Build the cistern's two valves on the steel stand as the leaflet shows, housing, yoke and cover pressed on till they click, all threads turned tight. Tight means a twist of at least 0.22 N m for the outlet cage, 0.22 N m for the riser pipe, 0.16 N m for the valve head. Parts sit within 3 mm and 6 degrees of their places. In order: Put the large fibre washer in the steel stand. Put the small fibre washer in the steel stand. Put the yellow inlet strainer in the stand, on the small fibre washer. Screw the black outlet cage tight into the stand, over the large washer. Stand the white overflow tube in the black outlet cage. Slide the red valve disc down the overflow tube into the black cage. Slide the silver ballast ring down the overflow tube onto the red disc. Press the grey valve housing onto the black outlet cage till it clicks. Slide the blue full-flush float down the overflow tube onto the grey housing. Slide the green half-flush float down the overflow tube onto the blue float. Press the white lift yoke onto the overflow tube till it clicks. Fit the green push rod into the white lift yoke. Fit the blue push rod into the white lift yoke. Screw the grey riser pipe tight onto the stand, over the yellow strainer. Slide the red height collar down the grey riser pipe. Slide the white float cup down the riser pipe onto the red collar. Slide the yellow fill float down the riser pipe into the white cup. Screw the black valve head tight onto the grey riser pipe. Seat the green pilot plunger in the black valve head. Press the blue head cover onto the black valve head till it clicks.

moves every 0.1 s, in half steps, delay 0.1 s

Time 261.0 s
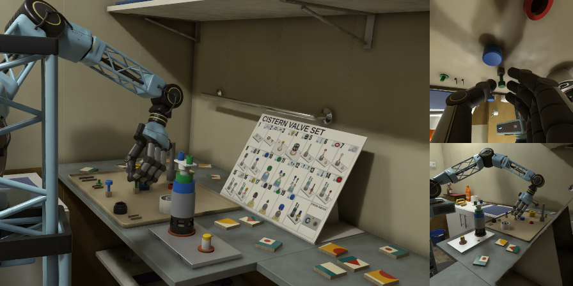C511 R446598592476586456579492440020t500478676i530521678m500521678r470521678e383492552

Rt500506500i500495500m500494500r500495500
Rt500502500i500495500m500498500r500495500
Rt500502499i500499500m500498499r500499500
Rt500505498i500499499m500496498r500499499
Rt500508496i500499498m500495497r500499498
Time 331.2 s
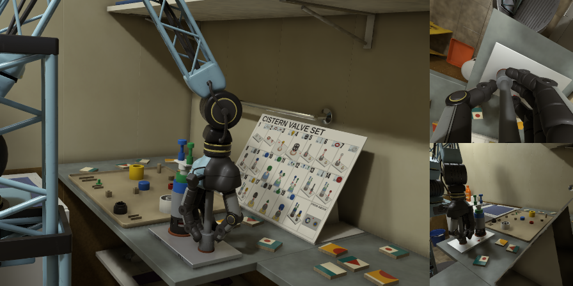C511 R505599491500600501421500561024t500481673i530516676m500529679r470508674e437438475

R500500496498554501500
R500500496499554498500
R500500496499556498500
R498500496499546498500e490504522
R499500498498524501500
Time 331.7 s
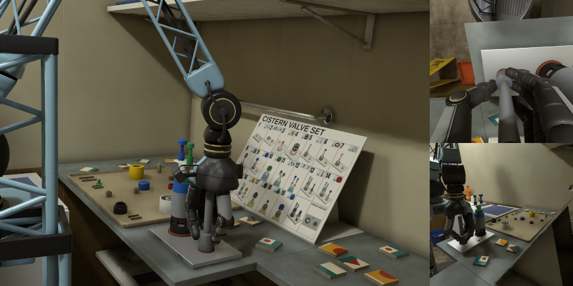C511 R505599490500600501459500591024t500481674i530516676m500528679r470508674e435438479

Rt500518492i500492497
R500500500500500500500t500514495i500495498m500481495r500503501
Rt500512496
Rt500514495
Rt500513495
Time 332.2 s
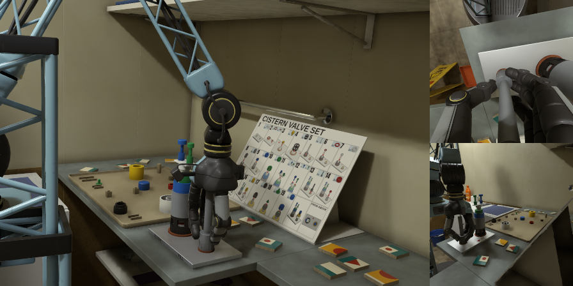C511 R505599490500600501464499593025t500480674i530516676m500528679r470510674e435439481

R499500498500514500500t500515494
R499500498500530500500t500513495
R498500496498538501500
R498500496498538501500
R499500498500526500500
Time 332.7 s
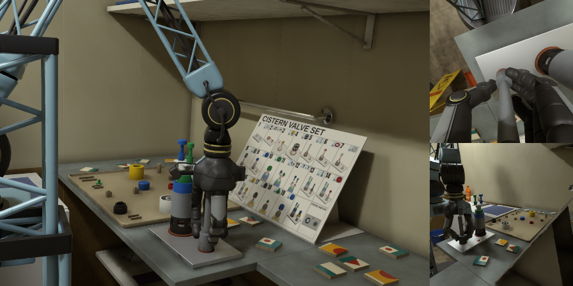C511 R505599490500600501480499598025t500480674i530516676m500528679r470511675e434439482

hold
Rt500514494m500481494
Rt500517493i500493498m500479494r500499500
Rt500519492i500492497m500478493r500497499
R500500500498508501500t500520491i500491497
R499500498498522501500t500521491i500490497m500476493r500496499
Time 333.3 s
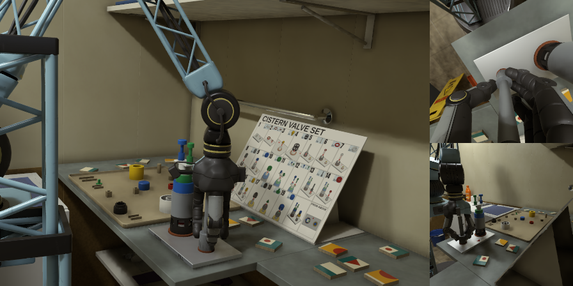C511 R505599489500600501491499600024t500480674i530516676m500528679r470509674e433439483

R497500499500534500500m500476492
R497500497500540500500
R497500499500534500500
Rt500519492i500492496m500477492r500501500
Rt500518493i500493497m500478493
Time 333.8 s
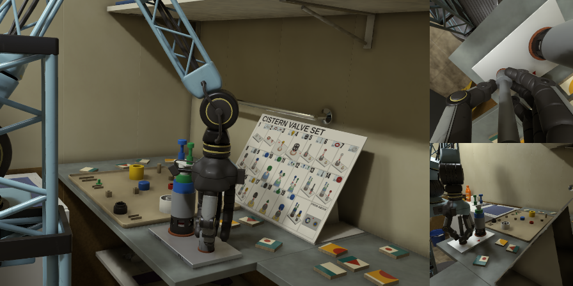C511 R505599489500600501518499598023t500481674i530515677m500527679r470506673e432439485

Rt500517493m500479493r500502501
hold
R500500500498504501500t500517493
R497500499498520501500r500501500
R497500499500536500500
R497500499500530500500
